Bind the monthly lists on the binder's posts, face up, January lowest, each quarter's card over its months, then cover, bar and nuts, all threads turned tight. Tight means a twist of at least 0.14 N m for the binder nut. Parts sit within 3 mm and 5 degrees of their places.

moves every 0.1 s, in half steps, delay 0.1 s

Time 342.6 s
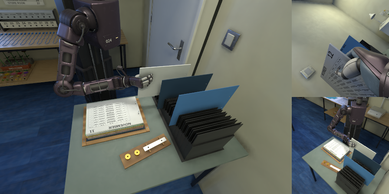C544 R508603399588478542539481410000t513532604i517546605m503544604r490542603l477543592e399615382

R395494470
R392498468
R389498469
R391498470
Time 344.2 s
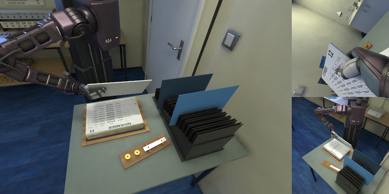C544 R452606371593474526534531411000t513533604i517547605m503544604r490540602l477543592e375561354

R489518469539504510500
R489522469541504511500
R489528471540504513500
R489534471538504512500
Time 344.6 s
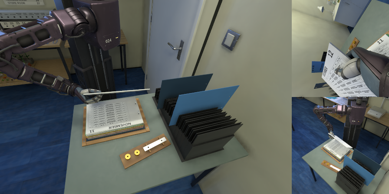C544 R450610364596476517528557422000t513533604i517547605m503544604r490541602l477543592e379554351

R490536472538506512500
R490536472538504512500
R490536472538504512500
R491536474538504512500t502510496i500492497r500497498
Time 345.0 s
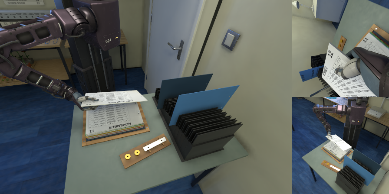C544 R447617358598482508519578440000t513533604i517547605m503544604r490541602l477543592e381550349

R492540477538504512500
R493544482538504512500
R495552487538504512500
R498556495535504511500
